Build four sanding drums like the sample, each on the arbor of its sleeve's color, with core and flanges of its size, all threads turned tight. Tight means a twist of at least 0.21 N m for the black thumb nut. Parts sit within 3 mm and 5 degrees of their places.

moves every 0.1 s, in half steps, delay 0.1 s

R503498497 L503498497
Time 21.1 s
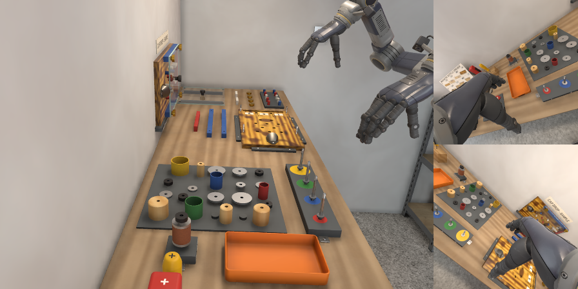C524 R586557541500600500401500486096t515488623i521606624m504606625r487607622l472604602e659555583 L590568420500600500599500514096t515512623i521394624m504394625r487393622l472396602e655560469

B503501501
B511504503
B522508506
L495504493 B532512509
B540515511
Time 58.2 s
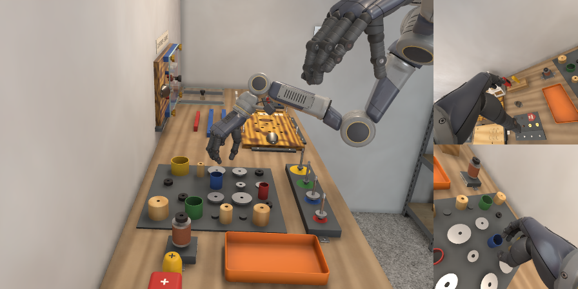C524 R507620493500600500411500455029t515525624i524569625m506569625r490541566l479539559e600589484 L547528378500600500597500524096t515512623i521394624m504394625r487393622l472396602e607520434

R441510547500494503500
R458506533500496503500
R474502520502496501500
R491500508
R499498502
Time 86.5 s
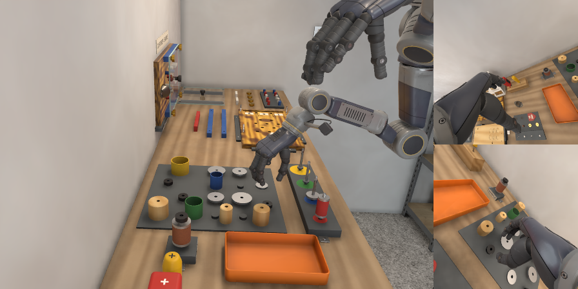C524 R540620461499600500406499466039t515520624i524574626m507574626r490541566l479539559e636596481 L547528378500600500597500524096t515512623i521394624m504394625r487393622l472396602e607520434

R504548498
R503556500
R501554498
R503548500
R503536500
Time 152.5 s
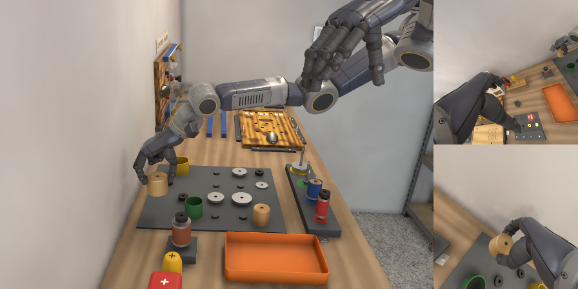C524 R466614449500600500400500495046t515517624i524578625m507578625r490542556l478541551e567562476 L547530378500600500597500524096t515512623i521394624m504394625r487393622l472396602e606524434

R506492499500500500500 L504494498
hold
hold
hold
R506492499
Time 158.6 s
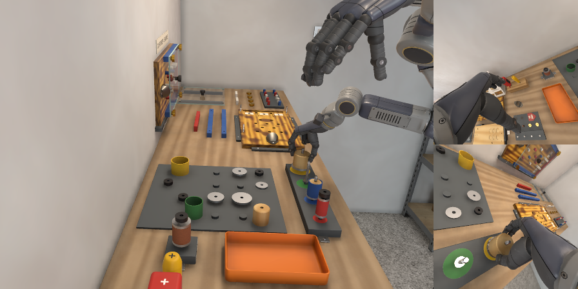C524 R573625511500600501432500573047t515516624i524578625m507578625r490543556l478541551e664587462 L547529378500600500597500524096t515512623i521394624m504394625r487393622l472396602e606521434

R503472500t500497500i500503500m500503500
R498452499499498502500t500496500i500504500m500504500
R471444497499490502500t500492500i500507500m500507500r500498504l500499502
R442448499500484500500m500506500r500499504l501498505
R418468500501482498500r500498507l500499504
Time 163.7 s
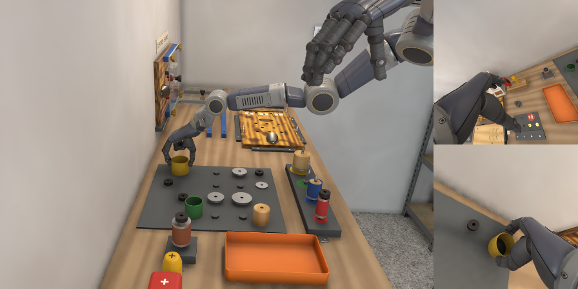C524 R474634509500600500402500519050t515513624i524578625m507579625r490540560l479540554e577570497 L547529378500600500597500524096t515512623i521394624m504394625r487393622l472396602e607521434

hold
hold
Rr500501499l500501499
R503488500
R503470500
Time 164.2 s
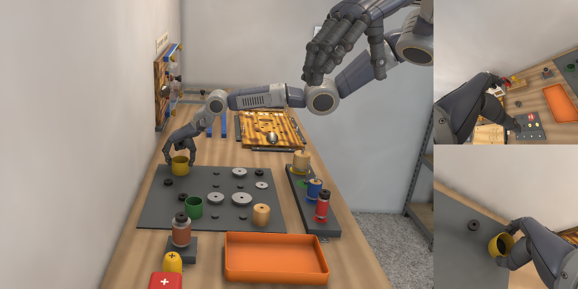C524 R474634509500600500402500519050t515513624i524578625m506579625r490541557l478541552e578571497 L547529378500600500597500524096t515512623i521394624m504394625r487393622l472396602e607521434

R506444499500502500500r499501499l500501499
R510416498500506500500
R524404499500510500500
R545410498500514500500
R571432499500518500500
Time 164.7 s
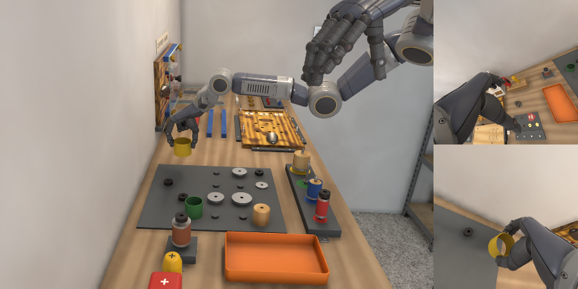C524 R478615509499600500403499524050t515513624i524578625m506579625r490542556l478542551e580573498 L547529378500600500597500524096t515512623i521394624m504394625r487393622l472396602e607521434

R591458499501518498500e557544500
R604482500500518497500e568548496
R607494499498518499500
R607500499498518499500
R607500499500518497500
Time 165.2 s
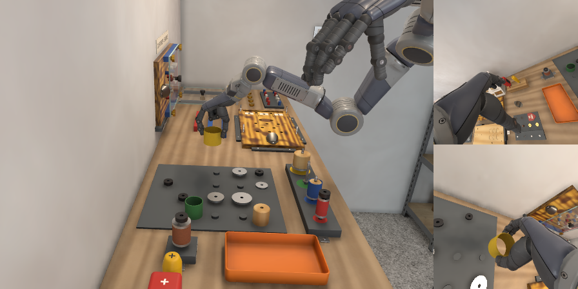C524 R503607510499600500409499540050t515513624i524578625m506579625r490542556l478542551e597586497 L547528378500600500597500524096t515512623i521394624m504394625r487393622l472396602e607521434

R607500499501516498500
R607502499501516498500
R607502499500518497500
R607500499500518497500
R607500499501518498500
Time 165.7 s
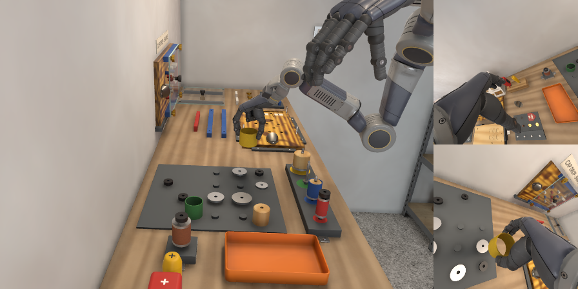C524 R531607510499600500417500555050t515513624i524578625m506579625r490542556l478542551e619595489 L547528378500600500597500524096t515512623i521394624m504394625r487393622l472396602e606521434

R607502499500516500500
R607502499498516499500
R607502499500518497500
R601500500501516498500
R591500499501514498500
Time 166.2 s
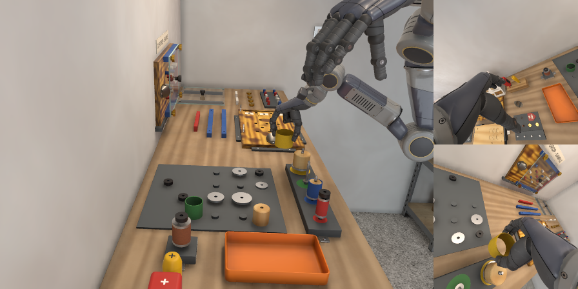C524 R560607510500600500427500568050t515513624i524578625m506579625r490542556l478542551e643595476 L547528378500600500597500524096t515512623i521394624m504394625r487393622l472396602e606521434

R571500499500512500500i499494499m501495499r500501499
R547500500500508500500e538482466
R528500500
R511500499500502497500
hold
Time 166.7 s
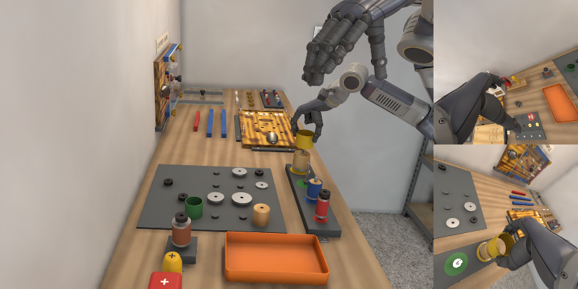C524 R574607510500600500432499573050t515513624i524578625m507579625r490543555l478542551e658590465 L547528378500600500597500524096t515512623i521394624m504394625r487393622l472396602e606521434

R501500498500500500500
R503498500
hold
R501508498
R498528499
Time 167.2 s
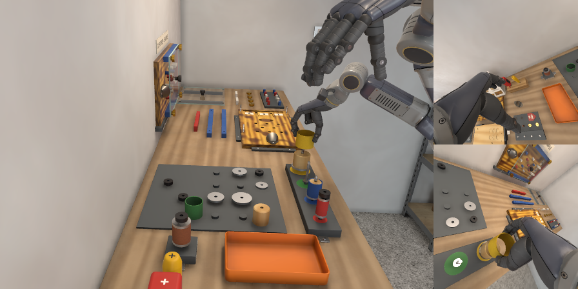C524 R573608510500600500432500574050t515513624i524578625m507579625r490543555l478542551e657590466 L547528378500600500597500524096t515512623i521394624m504394625r487393622l472396602e606521434

R498534499500492500500
R501524498500476500500
R504516498500466500500
R504514498500464500500
R503516500500468503500
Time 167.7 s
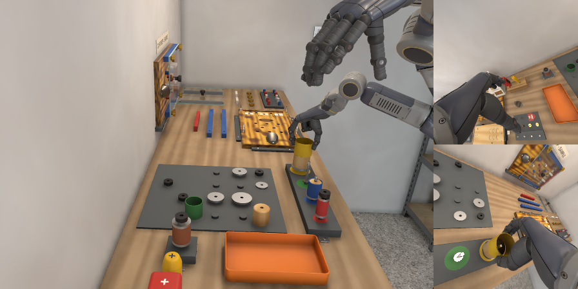C524 R573615510501600500420500560050t515513624i524578625m507579625r490543555l478542551e661588463 L547529378500600500597500524096t515512623i521394624m504394625r487393622l472396602e606521434

R503526500499474502500
R504534498498484499500
R503536500
R503534500
R504530501
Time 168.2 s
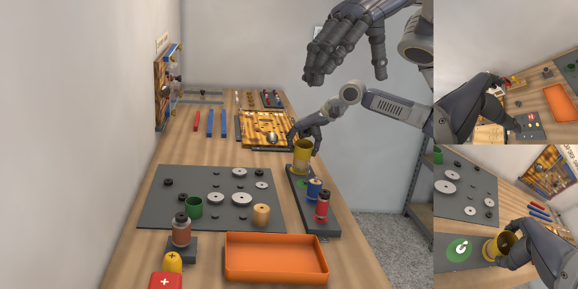C524 R573621510499600500411499546051t516513624i524578625m507579625r490543555l478542551e663587463 L547529378500600500597500524096t515512623i521394624m504394625r487393622l472396602e606521434

R504524501
hold
hold
hold
R503500500t499509499i499496500m500497500
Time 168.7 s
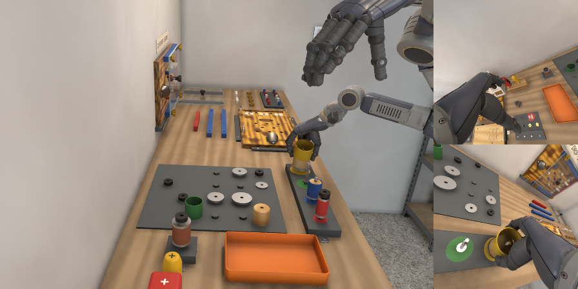C524 R573624510500600500411500546049t516514624i524578625m507578625r490543555l478542551e664587462 L547529378500600500597500524096t515512623i521394624m504394625r487393622l472396602e606521434

R503496500t500503500i500499500m500499500
Rt500499500i500501500m500501500
R503496500t500498500i500502500m500502500
Rt500497500i500503500m500503500
R503496500t500496500i500504500m500504500
R503496500t500490500i500511500m500511500r500498504l500498503
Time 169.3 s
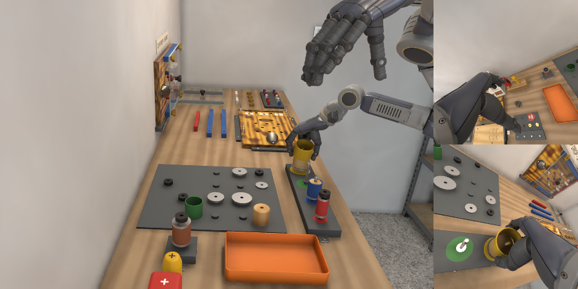C524 R573624510500600500411500546054t516511624i524580625m507580625r490543555l478542551e664587462 L547528378500600500597500524096t515512623i521394624m504394625r487393622l472396602e606521434

R501494498t499492500r500499504l501497505
R501486498m499507500r500498507l500499503
R501476498r500499504l501499505
R503466500r500500502
R503458500r500500502l501499504
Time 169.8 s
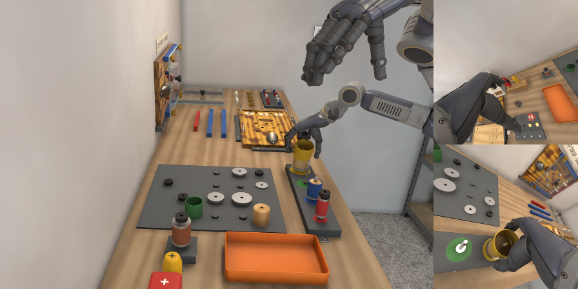C524 R573621510500600500411500546074t515502624i524591625m506591625r490540562l478540555e663587463 L547528378500600500597500524096t515512623i521394624m504394625r487393622l472396602e606521434

R501456498r500500502
R501456498r500500502
R503458500r500500502
R503464500
R503474500
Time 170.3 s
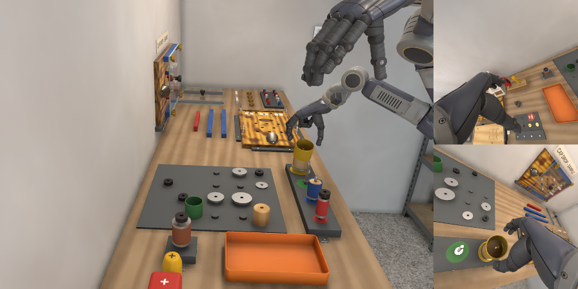C524 R573609510500600500411500546074t515502624i524591625m506591625r490540565l479539559e659589465 L547529378500600500597500524096t515512623i521394624m504394625r487393622l472396602e606521434

R504484498
hold
R501496498
hold
hold
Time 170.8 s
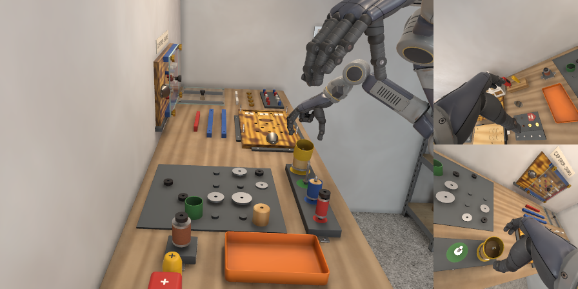C524 R573606510500600500411500546074t515502624i524591625m506591625r490540566l479539559e657590466 L547528378500600500597500524096t515512623i521394624m504394625r487393622l472396602e606521434

hold
hold
R503500500
R503502500
hold
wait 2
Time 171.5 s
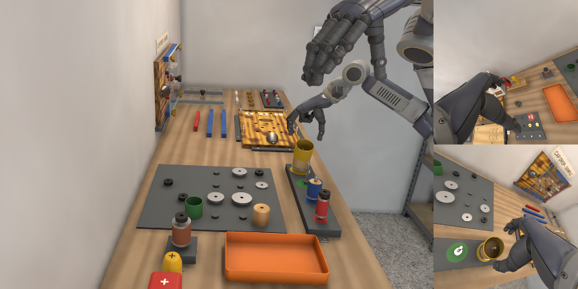C524 R573606510500600500411500546074t515502624i524591625m506591625r490540566l479539559e657590466 L547529378500600500597500524096t515512623i521394624m504394625r487393622l472396602e606521434

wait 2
Re505500512
R501498498502500501500t500503500i500496500m500497500
R501502496507500501500t500504500i500497500m500498500e520494511
R504508493516500500500t500502500i500497500
R504514488524500499500t500504500i500498500m500498500
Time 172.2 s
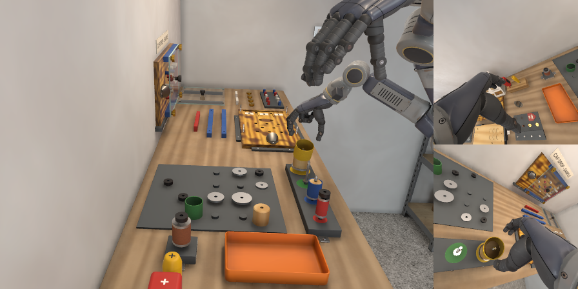C524 R573607510500600504411498546069t515505624i524588625m506590625r490540566l479539559e659590468 L547528378500600500597500524096t515512623i521394624m504394625r487393622l472396602e606521434

R503518484530500498500t500501500i500499500
R501520483534500499500
R501522486534500499500
R502526491523500501500
R503526497510498500500e516492508
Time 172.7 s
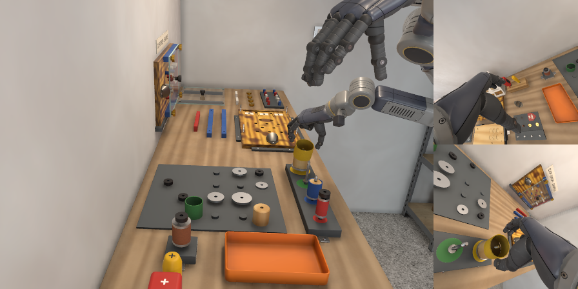C524 R573612507501595531411487544066t515506624i524587625m506588625r490540566l479539559e671584469 L547528378500600500597500524096t515512623i521394624m504394625r487393622l472396602e606521434

R503522503e508498509
R503514505e502500504
R503508503
hold
hold
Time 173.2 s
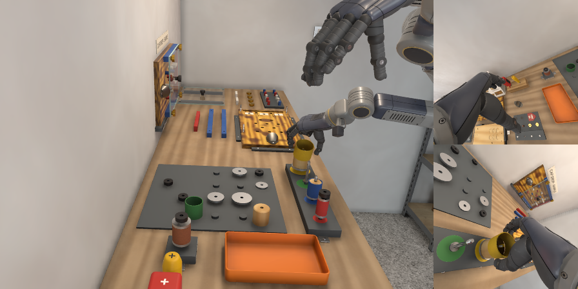C524 R573617508501594533411486543066t515506624i524587625m506588625r490540566l479539559e673583471 L547528378500600500597500524096t515512623i521394624m504394625r487393622l472396602e606521434

R503496500t500503500i500497500m500498500
Rt500511500i500494500m500489500
R503496500
R501496498t500505500i500494500m500495500
R501496498t500498500i500495500m500501500
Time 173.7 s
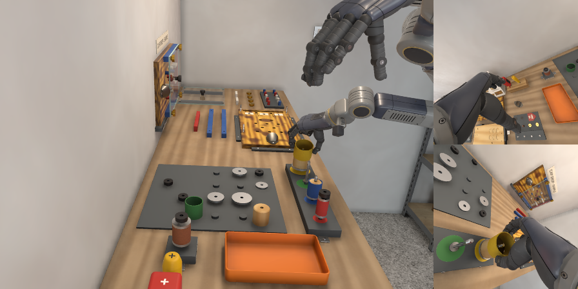C524 R573616508501594533411486543053t515513624i524582625m506581625r490540566l479539559e673583471 L547528378500600500597500524096t515512623i521394624m504394625r487393622l472396602e606521434

Rt500501500i500499500m500499500
R503496500t500507499i499499500m500497499r500500499l500500499
R503494500t501513499i499497500m500494499r500500497l500500497
R503490500497502500500i499496500l501500497
R503484500490502500500t500512499i500494500m500493499r500500497
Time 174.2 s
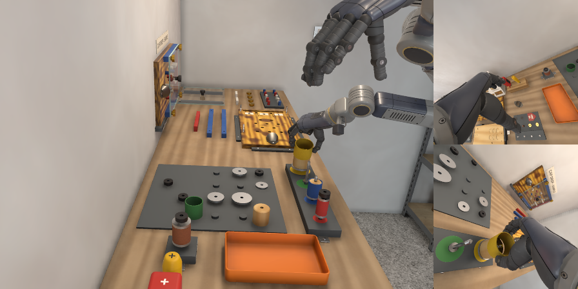C524 R573615508501594533411486543052t515514624i524581625m506580625r490540564l479539557e673583471 L547529378500600500597500524096t515512623i521394624m504394625r487393622l472396602e606521434

R502478504476500501500i500493500r500500497l501501498
R502472510467500502500l501500498
R503472513467500502500r500500497l500500498
R501478514470500502500i499495499l500500498
R501484511479500501500t501512499r500501497l500500498
